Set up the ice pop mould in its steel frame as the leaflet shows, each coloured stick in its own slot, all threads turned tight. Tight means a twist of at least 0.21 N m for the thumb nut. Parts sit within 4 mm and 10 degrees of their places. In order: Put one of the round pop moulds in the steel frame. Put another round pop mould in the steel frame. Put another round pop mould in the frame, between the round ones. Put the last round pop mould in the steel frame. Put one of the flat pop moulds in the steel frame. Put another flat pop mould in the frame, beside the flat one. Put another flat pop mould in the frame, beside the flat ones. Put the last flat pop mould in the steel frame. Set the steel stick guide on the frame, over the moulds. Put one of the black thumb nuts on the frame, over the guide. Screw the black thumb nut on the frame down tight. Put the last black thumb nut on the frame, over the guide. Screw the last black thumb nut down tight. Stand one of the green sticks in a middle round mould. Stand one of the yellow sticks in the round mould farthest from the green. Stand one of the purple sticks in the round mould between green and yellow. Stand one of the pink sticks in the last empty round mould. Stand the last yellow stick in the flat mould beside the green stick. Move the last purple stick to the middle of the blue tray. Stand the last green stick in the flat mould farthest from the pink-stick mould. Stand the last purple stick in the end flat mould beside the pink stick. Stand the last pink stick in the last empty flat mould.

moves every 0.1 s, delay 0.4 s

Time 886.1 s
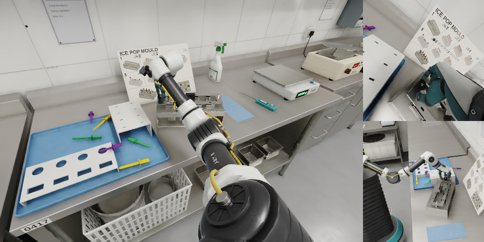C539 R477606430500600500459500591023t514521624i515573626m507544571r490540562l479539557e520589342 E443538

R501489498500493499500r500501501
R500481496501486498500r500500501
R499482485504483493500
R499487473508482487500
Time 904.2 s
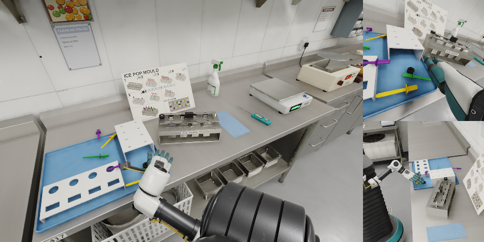C538 R467653362475595520533489594030t556604574i527643597m504653602r482645597l460623585e528635282 E443538

hold
hold
hold
hold
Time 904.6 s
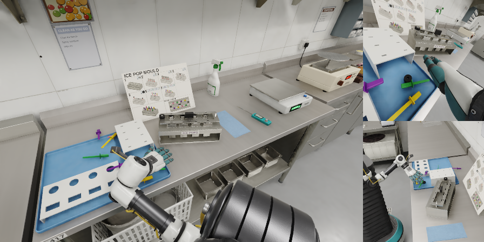C538 R465650366480595524560492580030t556604574i527643597m504653602r482645597l460623585e515635284 E443538

R500498499
R501498498
R501498498
hold
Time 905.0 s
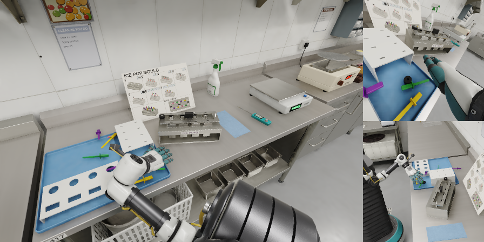C538 R464650366481595524562492578030t556604574i527643597m504653602r482645597l460623585e513635285 E443538

hold
Rt503498501i499499502m500499501
Rt519481512i496491510m499482514r500491508l500498502
Rt521453530i492477520m499429521r502452523l502481514
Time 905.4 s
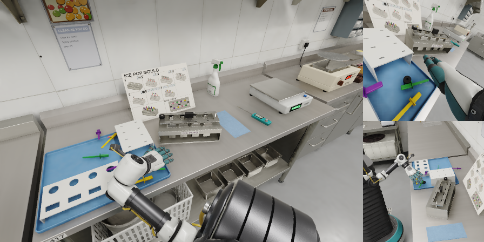C538 R465649366481595524562492578030t556604574i527643597m504653602r482645597l460623585e514635285 E443538

Rt499425544i490472520m501399489r506410505l511438514
Rt456411539i493472516m503418459r507411465l518422484
Rt442430521m503463457r505448447l514443462
Rt459459504m501492479r502486463l511479464
Rt483481497m500498493l504498483
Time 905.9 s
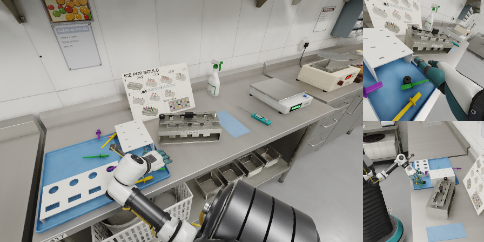C538 R465649366481595524562492578027t576560603i519623616m503581622r485593620l464597601e514635285 E443538

Rt492493497m500500495
Rt494497499r500500499l501500497
B500500495
B499500482
